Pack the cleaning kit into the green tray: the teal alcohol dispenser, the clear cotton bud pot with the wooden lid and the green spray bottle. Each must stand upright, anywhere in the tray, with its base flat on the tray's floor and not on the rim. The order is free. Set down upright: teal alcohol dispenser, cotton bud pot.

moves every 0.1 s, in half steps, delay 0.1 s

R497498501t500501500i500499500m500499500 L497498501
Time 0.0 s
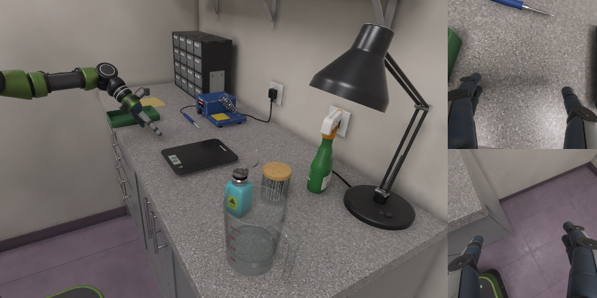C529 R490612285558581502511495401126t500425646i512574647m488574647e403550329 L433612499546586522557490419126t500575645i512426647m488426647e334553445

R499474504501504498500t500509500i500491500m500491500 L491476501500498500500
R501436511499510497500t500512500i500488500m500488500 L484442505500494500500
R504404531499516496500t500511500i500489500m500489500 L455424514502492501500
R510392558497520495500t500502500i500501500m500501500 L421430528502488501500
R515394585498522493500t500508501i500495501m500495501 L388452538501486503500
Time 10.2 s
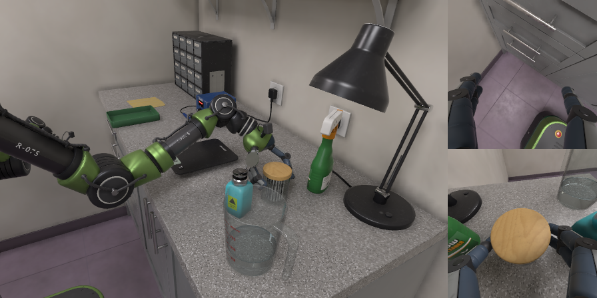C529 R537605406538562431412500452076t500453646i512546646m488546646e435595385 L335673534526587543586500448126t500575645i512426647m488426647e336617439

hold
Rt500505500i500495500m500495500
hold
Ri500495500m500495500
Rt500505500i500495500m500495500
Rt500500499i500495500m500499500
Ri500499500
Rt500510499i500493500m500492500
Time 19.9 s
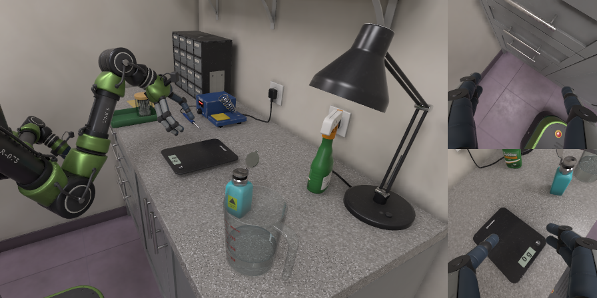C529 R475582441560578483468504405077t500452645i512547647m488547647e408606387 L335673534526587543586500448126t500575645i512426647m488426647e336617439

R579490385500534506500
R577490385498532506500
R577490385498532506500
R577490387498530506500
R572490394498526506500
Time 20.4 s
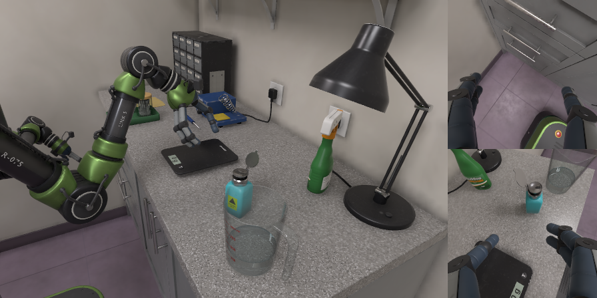C529 R491580417550581469446501416077t500452645i512547647m488547647e418605383 L335673534526587543586500448126t500575645i512426647m488426647e336617439

R563490407499518504500
R540494438499512502500
R520496467
hold
hold
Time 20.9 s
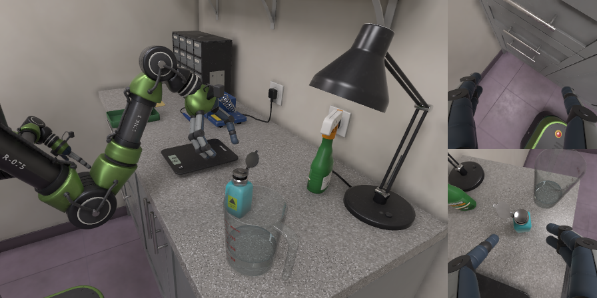C529 R501579402544582464436500423077t500452645i512547647m488547647e426603378 L335673534526587543586500448126t500575645i512426647m488426647e336617439

hold
R510530489500498500500
R524562479
R534590469500496500500
R536596468t500505500i500496500m500496500
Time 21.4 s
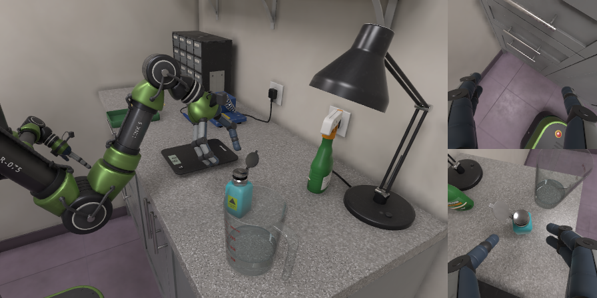C529 R504585400544582464437499422077t500452645i512547647m488547647e425605376 L335673534526587543586500448126t500575645i512426647m488426647e336617439

R536596468i500495500m500495500
R534590469t500505500i500495500m500495500
R527576475t500505500i500495500m500495500
R521558482t500501500i500499500m500499500
R512532489t500507500i500495500m500495500
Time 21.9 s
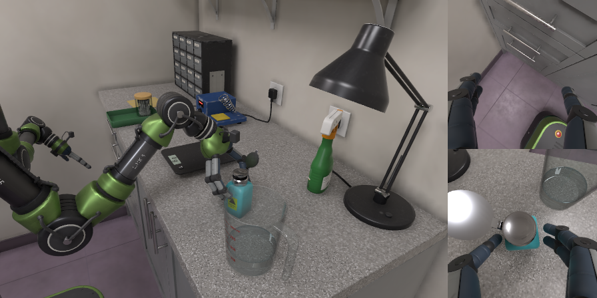C529 R511604394544582464438499422065t500458645i512541647m488541647e417610366 L335673534526587543586500448126t500575645i512426647m488426647e336617439

R504516493t500502500i500497500m500497500
Rt500506500i500495500m500495500
Rt500499500i500499500m500499500
hold
Rt500504500i500496500m500496500
Ri500495500m500495500
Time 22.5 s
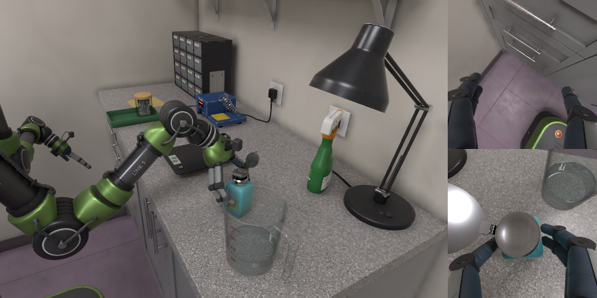C529 R512607393545582464438499422058t500461645i512538647m488537647e416611364 L335673534526587543586500448126t500575645i512426647m488426647e336617439

Ri500495500m500495500
Rt500505500i500495500m500495500
Rt500499500i500495500m500495500
Rt500504499i500497499m500497499
Rt500514497i500490498m500490498
Rt500524493i500485496m500484496
R498494499t500526491i500482495m500482495
